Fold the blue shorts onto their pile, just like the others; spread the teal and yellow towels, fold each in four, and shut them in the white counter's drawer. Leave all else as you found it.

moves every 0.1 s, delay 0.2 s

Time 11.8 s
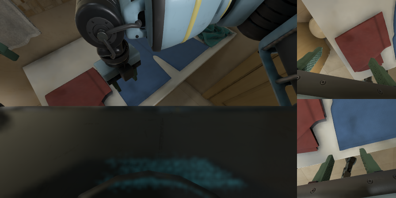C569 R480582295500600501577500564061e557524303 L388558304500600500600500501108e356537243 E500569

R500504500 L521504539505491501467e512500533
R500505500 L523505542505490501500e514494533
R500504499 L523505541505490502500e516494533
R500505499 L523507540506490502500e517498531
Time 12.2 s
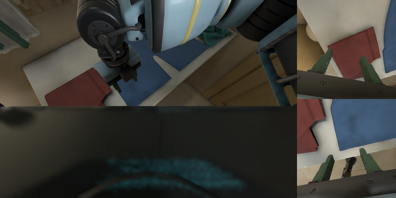C569 R480584295500600500577500564061e557525303 L396560319498600506599501514060e361537257 E500569

R500506500 L522510538506490501500
R500506500 L522511537505490501500
R500507499 L521512536505490501500
R500507499499500500500 L521512535506490501500
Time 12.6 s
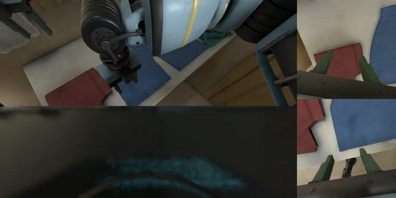C569 R480586295500600501577500564061e556526303 L406564336494599513596502529060e369537270 E500569

R500507500 L521512533506490502500
R500507500 L521513532505490502500
R501507500 L520514531505490501500
R501508499500499500500 L520515530505491501500e523501520
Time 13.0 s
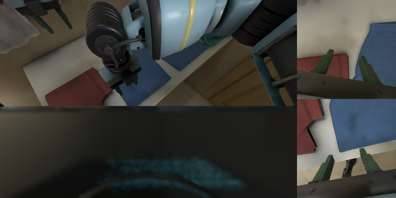C569 R480589295500600500577500564061e556528304 L416569351489598519590502544060e379540282 E500569

R500508499 L520517528504493502500
R500509500 L520520527503494502500
R500510500 L520524526503495501500
R500510500 L520529525503495501500
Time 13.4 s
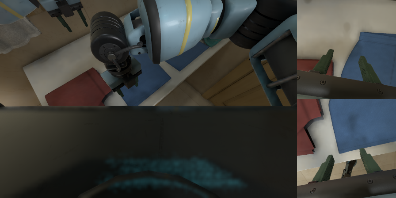C569 R480593295500600500576500565061e556530304 L424577364485596523584501554060e390541290 E500569

R500511499 L519531524503495502500
R501512499 L518534523503494502500
R501511500 L517534521502495502500
R500509500 L514529516502496502500
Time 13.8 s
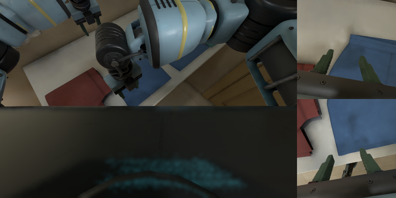C569 R480598294500600500576500565061e556533304 L433590375481595525579500561060e403547297 E500569

R500507500 L511520511502497501500
L505511505
R500501500
L500500500
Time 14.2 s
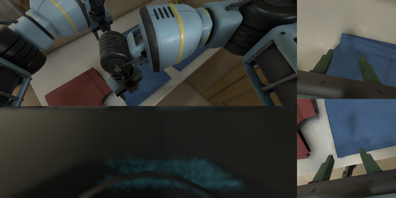C569 R480601294500600500576500565061e556535304 L438600380478594526576500565060e412551299 E500569

hold
hold
hold
R499503499 L500503500
R499507498 L500507499
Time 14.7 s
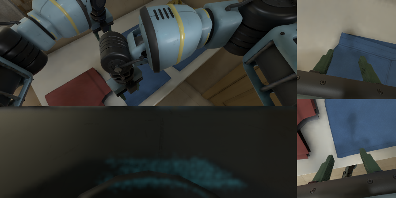C569 R480601294500600500576500565061e556535304 L438600380478594526576500565060e412551299 E500569

R499511498 L501512498
R498513498 L501515498
R497514498 L501517498
R497514497 L501516498
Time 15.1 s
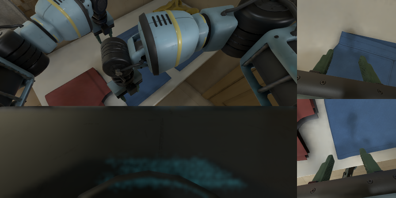C569 R480605294500600500576500565061e555537304 L438604380478594526576500565060e412553299 E500569

R498511497 L501512499
R499508499 L501509499
R500504500 L501505499
hold
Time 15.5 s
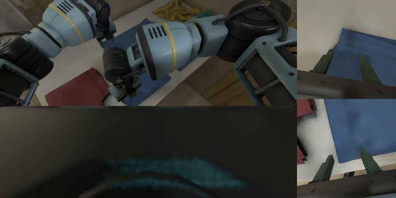C569 R479610293500600500576500565061e554540304 L438610379478594526576500565060e412556298 E500569

hold
R500500500
R500502500 L500501500
R500503500500501499500 L499502501
R500503500 L499503501
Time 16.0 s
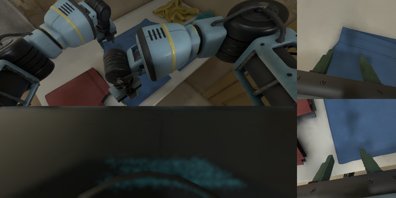C569 R479611293500600500576500565061e554541304 L439610379478594526576500565060e412556298 E500569

R500502500500500500500 L499503501
R500503500 L500504501
R500503500 L500504501
R500503500 L499503501
